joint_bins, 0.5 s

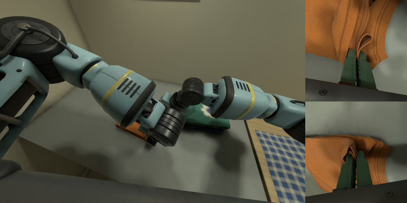R joints 109 30 -88 107 78 -63 -82, 493 -5 841, 13 44 -89, -30 -84 -46, 4. L joints 135 6 -112 120 83 -84 92, 387 34 840, 28 24 -93, -32 -89 -32, 4. Torso joints 358. Base. Head 6 49. Camera 209 8 1257, 66 7 -75, 10 -99 0

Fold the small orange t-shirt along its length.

132 119 124 120 132 114 129 14 125 131 126 129 123 132 129 14 128 128 128 128 128 128
